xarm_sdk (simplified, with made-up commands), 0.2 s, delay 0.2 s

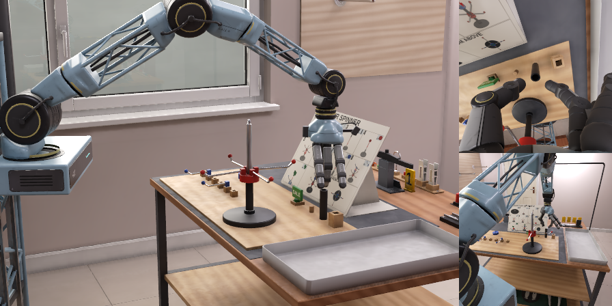R 861 142 139, -1 0 -100, 4 -100 0, 38, tips 0 -32 176, 30 125 156, 0 29 178, -30 125 157. Base. Camera 564 -1870 702, 1 97 -24, 100 -1 -1
arm.set_servo_cartesian([861.3, 141.5, 139.2, 179.8, 0.8, 2.1])
arm.set_gripper_position(212)
arm.move_thumb(0.0, -31.8, 175.5)
arm.move_index(30.3, 125.1, 156.4)
arm.move_middle(0.0, 29.5, 178.1)
arm.move_ring(-30.3, 124.7, 157.0)
base.move(0.0, 0.0, 0.0)

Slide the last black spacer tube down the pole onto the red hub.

arm.set_servo_cartesian([863.2, 141.4, 134.3, 179.9, -0.1, 2.2])
arm.set_gripper_position(210)
arm.move_thumb(0.0, -31.9, 175.4)
arm.move_index(30.3, 125.3, 156.2)
arm.move_middle(0.0, 29.6, 178.0)
arm.move_ring(-30.3, 124.2, 157.7)
